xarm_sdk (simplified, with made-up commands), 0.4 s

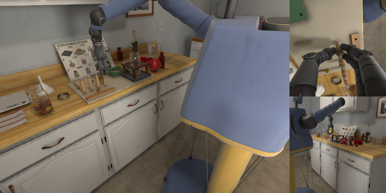R 755 109 1026, -4 2 -100, -86 52 4, 8, tips 0 -14 176, 15 16 178, -15 17 178. Base. Camera -36 776 1426, 48 -71 -52, -84 -54 -2
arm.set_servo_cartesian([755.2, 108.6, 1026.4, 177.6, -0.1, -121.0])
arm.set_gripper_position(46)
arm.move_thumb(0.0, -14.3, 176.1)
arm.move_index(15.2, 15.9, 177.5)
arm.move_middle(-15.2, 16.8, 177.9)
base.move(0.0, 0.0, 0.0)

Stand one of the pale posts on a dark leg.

arm.set_servo_cartesian([762.4, 63.8, 1082.6, 179.4, 0.3, -117.0])
arm.set_gripper_position(0)
arm.move_thumb(0.0, 3.9, 167.9)
arm.move_index(15.2, 3.2, 172.5)
arm.move_middle(-15.2, 2.1, 172.4)
